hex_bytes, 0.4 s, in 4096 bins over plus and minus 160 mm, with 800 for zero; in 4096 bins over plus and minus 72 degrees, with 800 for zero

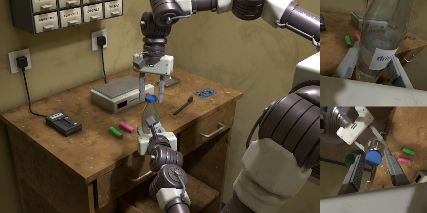R -15 521 1017, -5 98 -17, -96 0 27, 46. L -19 633 1041, -22 14 96, 97 0 23, 54. Camera 721, 1 47 88, 100 -3 0

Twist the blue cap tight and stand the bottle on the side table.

7F980A7FC8057108008FF8017FE7FC800800800881
